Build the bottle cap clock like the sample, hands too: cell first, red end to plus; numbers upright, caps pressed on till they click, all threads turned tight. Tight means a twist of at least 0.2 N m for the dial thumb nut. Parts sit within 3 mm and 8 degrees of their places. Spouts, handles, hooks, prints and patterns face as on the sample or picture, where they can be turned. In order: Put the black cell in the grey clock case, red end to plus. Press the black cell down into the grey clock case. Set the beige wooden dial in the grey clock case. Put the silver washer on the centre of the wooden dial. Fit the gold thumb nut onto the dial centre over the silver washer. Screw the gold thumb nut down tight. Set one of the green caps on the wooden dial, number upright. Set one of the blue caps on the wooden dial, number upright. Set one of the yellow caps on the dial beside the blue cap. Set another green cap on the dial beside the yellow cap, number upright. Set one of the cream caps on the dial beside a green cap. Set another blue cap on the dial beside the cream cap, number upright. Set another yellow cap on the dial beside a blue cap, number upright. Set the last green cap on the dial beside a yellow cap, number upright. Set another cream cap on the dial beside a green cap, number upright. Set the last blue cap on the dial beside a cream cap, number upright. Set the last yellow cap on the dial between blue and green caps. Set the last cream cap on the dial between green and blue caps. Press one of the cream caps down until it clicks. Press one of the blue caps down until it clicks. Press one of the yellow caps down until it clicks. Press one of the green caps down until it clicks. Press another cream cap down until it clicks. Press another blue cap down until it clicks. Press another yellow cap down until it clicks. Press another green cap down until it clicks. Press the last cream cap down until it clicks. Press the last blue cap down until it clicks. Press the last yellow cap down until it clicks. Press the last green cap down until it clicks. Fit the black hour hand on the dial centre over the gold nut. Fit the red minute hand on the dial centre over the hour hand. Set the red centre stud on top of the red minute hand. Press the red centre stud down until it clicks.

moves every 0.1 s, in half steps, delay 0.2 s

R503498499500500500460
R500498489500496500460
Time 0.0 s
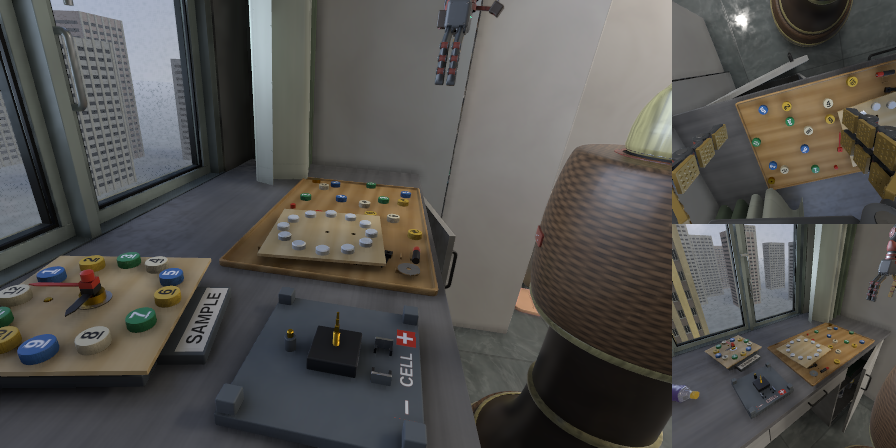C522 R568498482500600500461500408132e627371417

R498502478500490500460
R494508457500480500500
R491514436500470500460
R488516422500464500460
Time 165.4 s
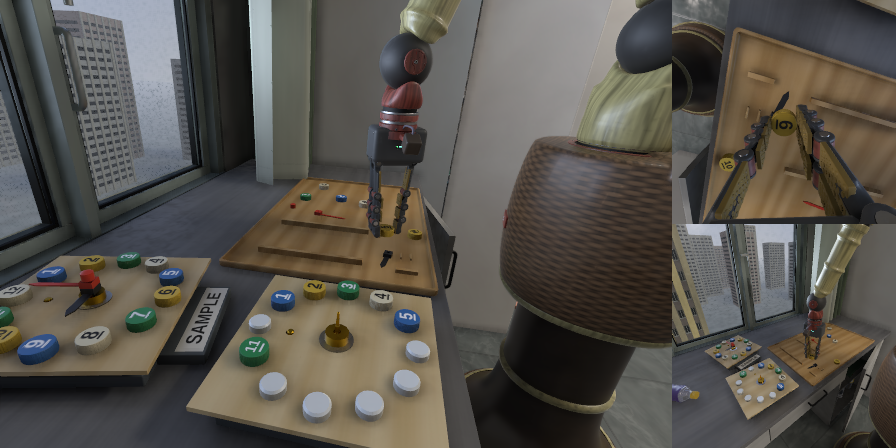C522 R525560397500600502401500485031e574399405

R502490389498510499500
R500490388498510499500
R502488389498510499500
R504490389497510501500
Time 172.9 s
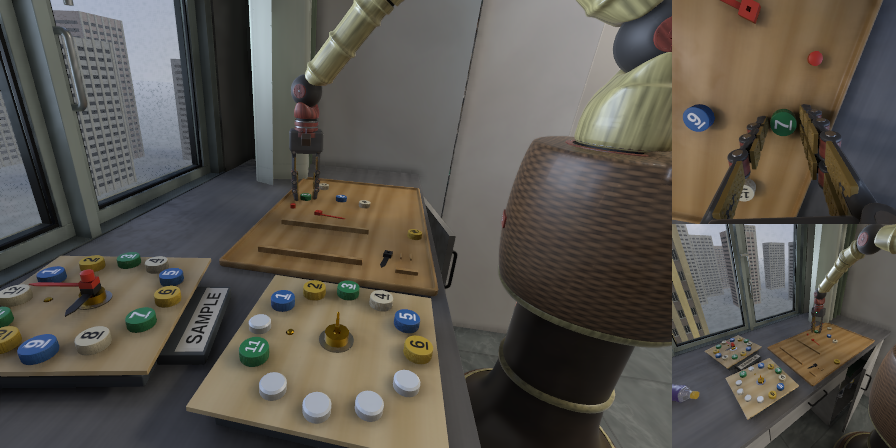C522 R479576489501600500401500488041e550434458

R502496501500500500500
hold
hold
hold
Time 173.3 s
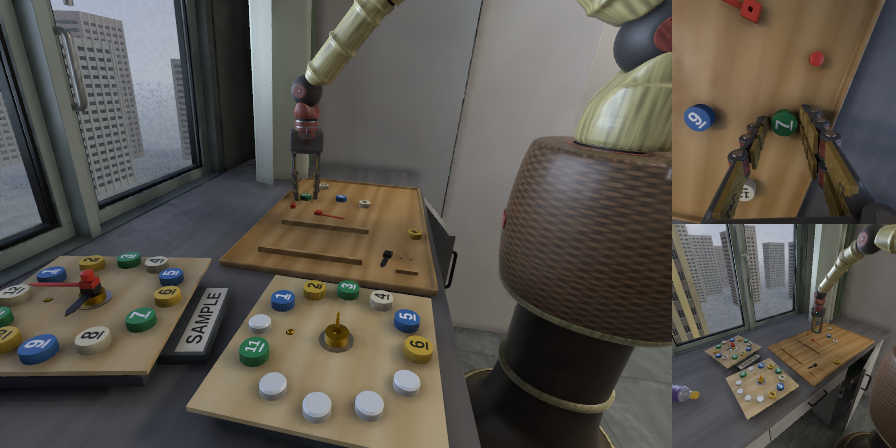C522 R479576489501600500401501488041e550434458

hold
hold
hold
hold
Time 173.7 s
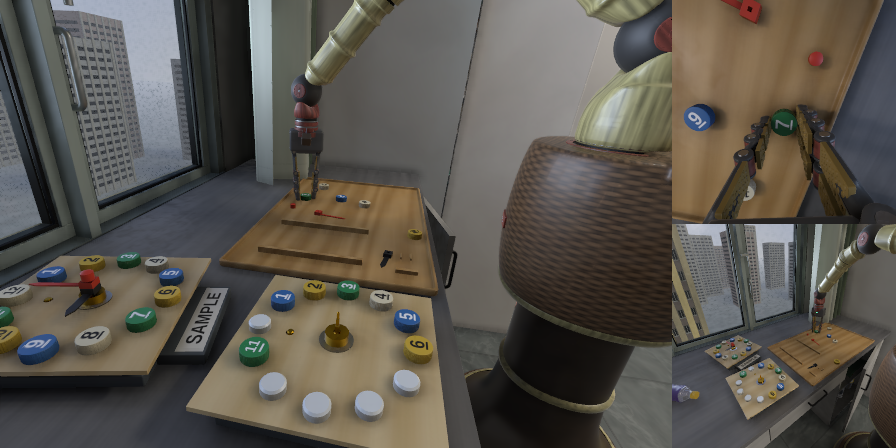C522 R479576489501600500401501488032e550434458

R503482499
R504466495
R508450475499492502500
R516448450500484500500
R518456428500470500500
R522470414501460498500
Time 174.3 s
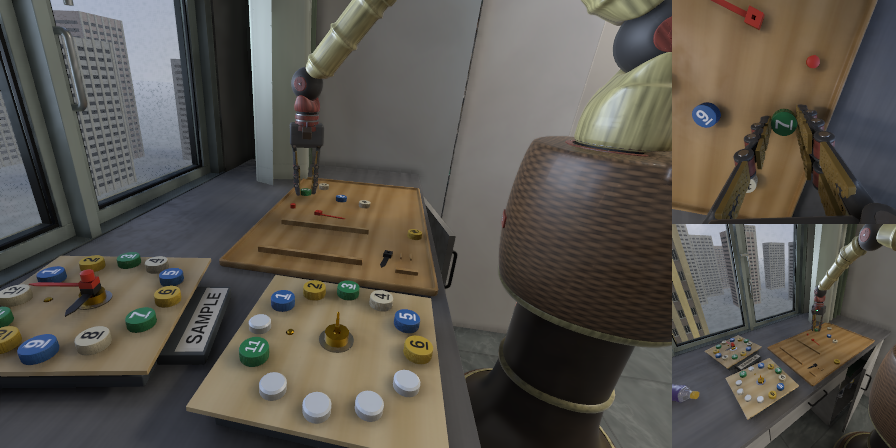C522 R480571487500600500401500486032e552429456

R525484406499454497500
R523488406498452499500
R525492406498450499500
R525492406498452499500
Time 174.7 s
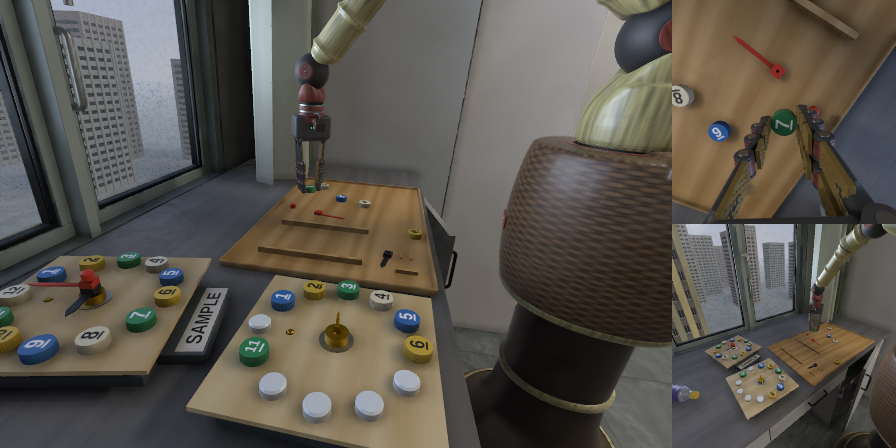C522 R484564470500600501408501461032e555420446

R526490405498452499500
R526490405498452499500
R525492406498452499500
R523492406497452501500
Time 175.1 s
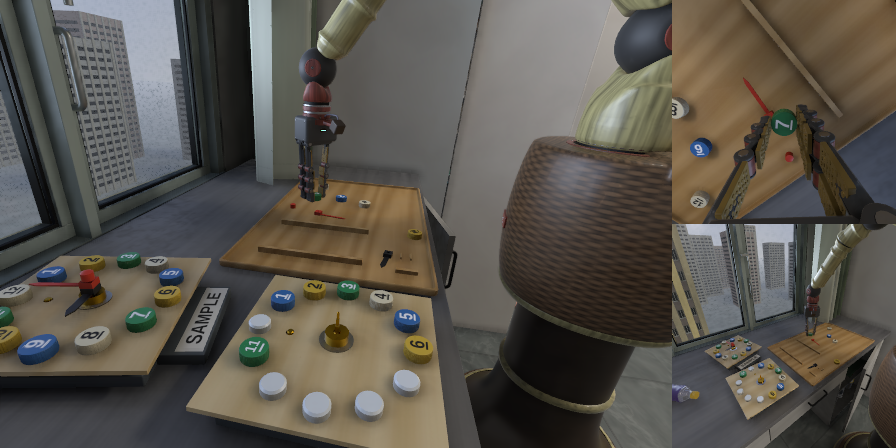C522 R488563450500600501427501432032e557414436

R525492406498452499500
R525490406498452499500
R525490406500452500500
R525492406498452499500
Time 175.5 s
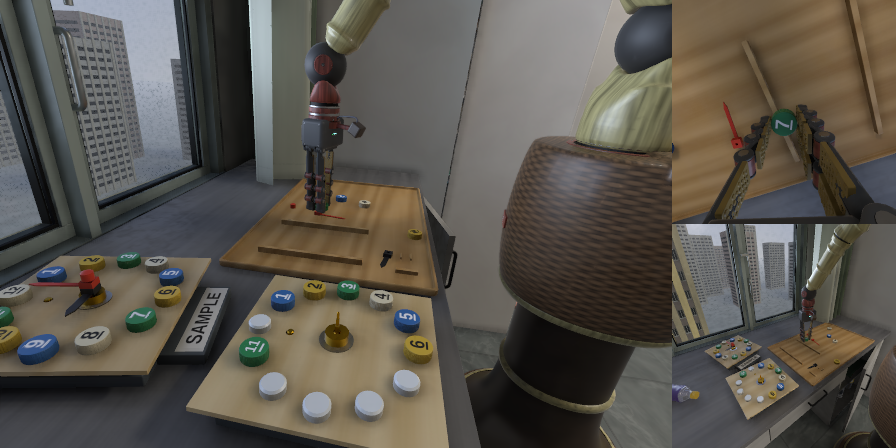C522 R493562431500600501455501411032e559410425

R525492406498452499500
R525492406498452499500
R525492406497452501500
R523490406497452501500
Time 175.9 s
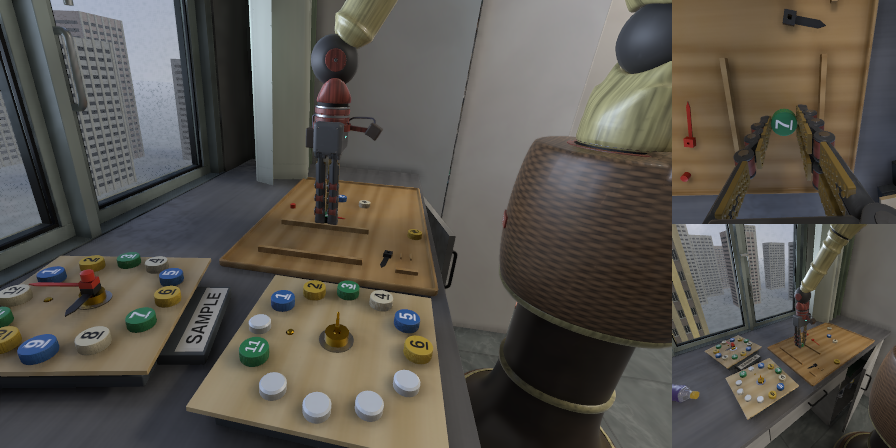C522 R497561411500600501488501401032e561407414

R525490406498452499500
R525492406498452499500
R523492406498454499500
R523490406498454499500
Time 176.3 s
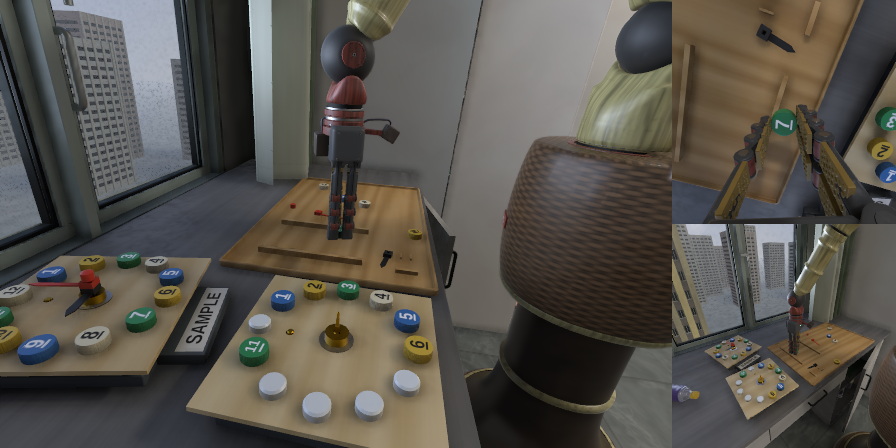C522 R502560391500600501522501403032e564406403

R525490406498452499500
R525492406497452501500
R525492406497452501500
R525490406500452500500
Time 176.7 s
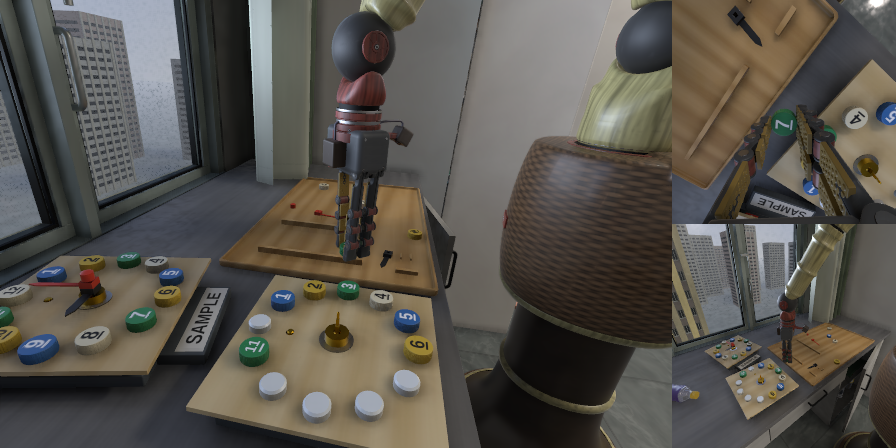C522 R506559371500600501554500416032e567405392

R525490406500452500500
R523492406498452499500
R523492406498452499500
R525492406498452499500
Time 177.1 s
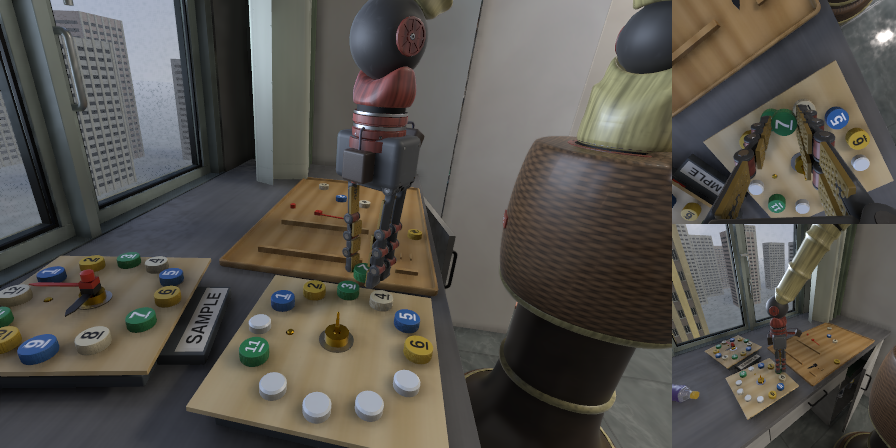C522 R511557352500600501579501439032e571406382

R525492406497452501500
R524496408498454499500
R523506417498458499500
R518514428498466499500
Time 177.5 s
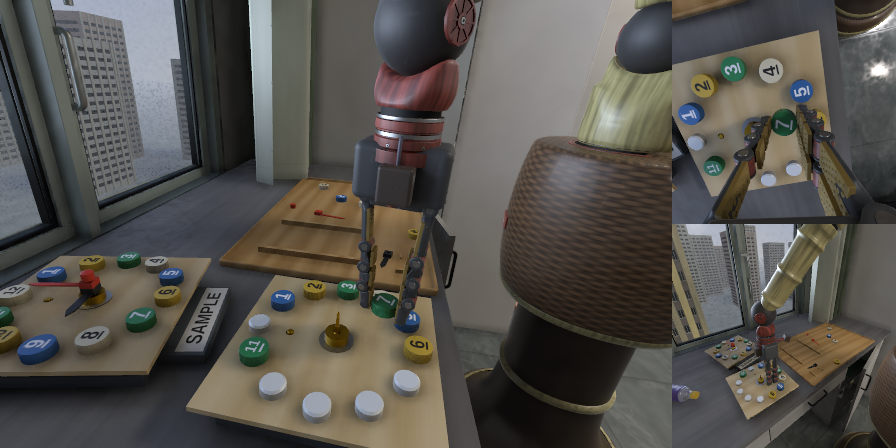C522 R516557332500600501595500469032e574408372

R513520451497480501500
R508518475
R506512496
R504502501500500500500
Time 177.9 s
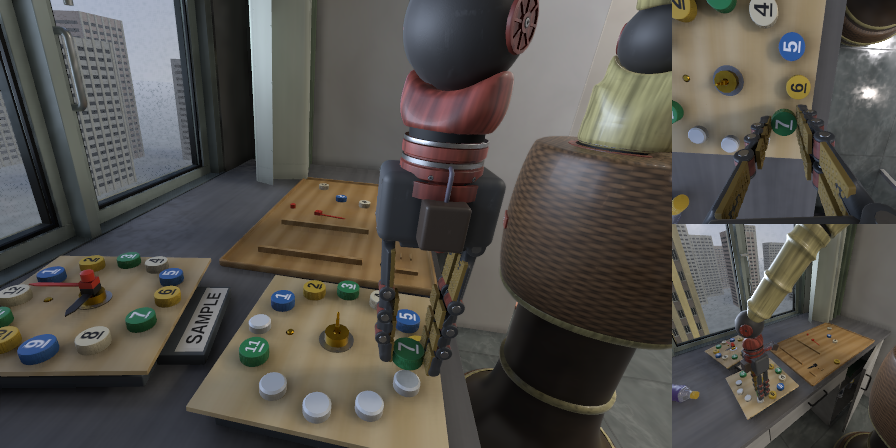C522 R519560317500600501600500493032e575413363

hold
hold
R501506498
R501516498
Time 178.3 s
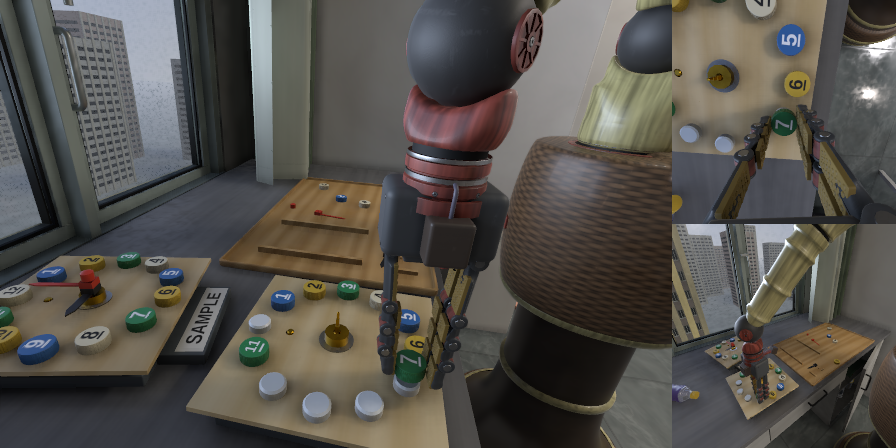C522 R520562316500600500600500494032e574414362

R502520501
R502516501499500502510
R504508501499500502509
R504500501
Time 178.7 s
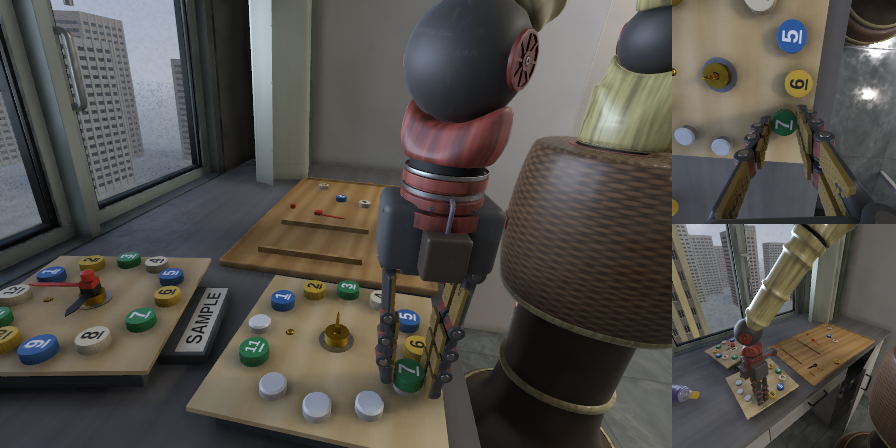C522 R519565315500600501600500494032e573417361

hold
hold
hold
hold
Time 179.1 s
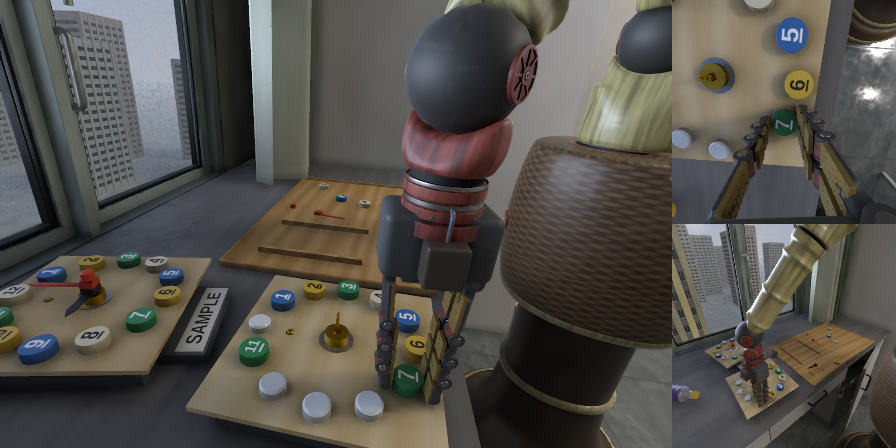C522 R519566315500600500600501494036e573417361

hold
R503482503
R503466510
R502452531500496500500
R503452557500494500500
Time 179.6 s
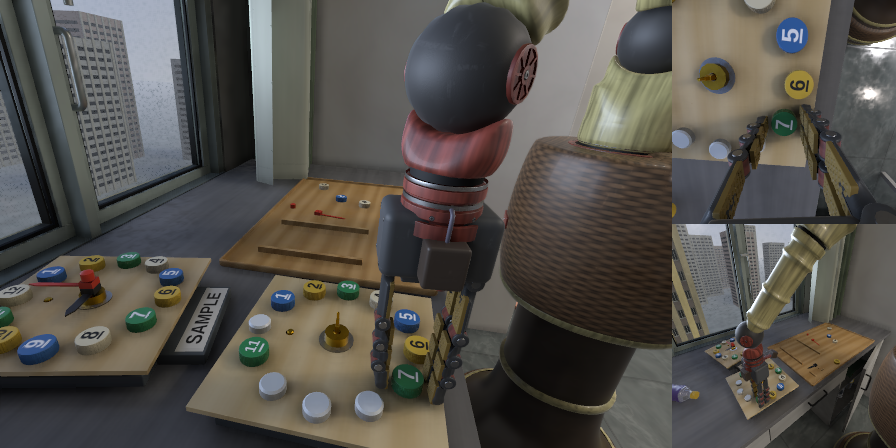C522 R520566316500600500600500494041e573417361

R503464588500490500500
R504480607500486500500
R506494619501482498500
R504500618501482498500
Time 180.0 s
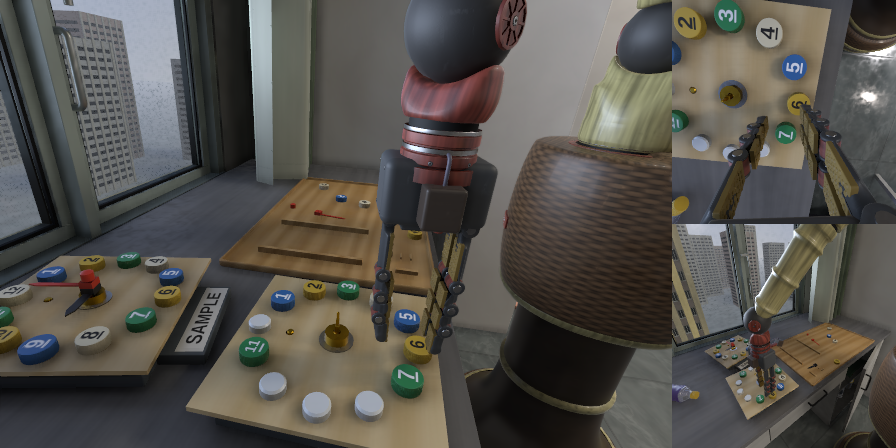C522 R519557326499600500600501498041e576408369

R504502618500484500500
R504502618502484501500
R506500619502482501500
R504502618502482501500
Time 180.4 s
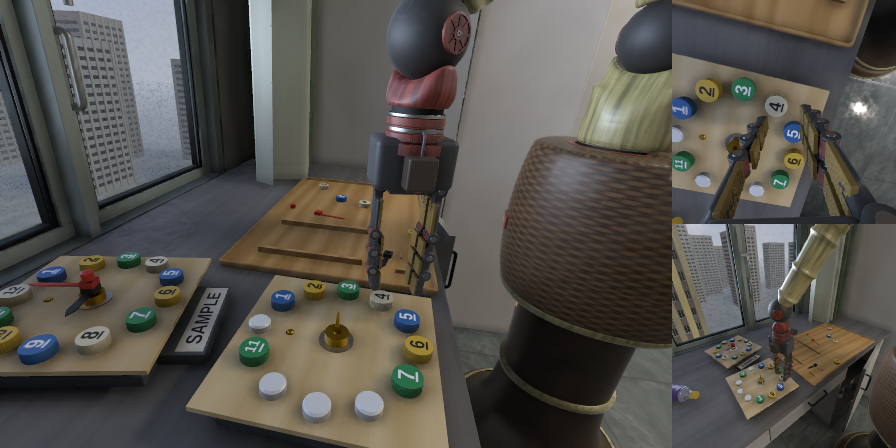C522 R520557350500600499599500510041e575403382

R504502618502482501500
R503502620503482499500
R503502620502482501500
R504502618502484501500
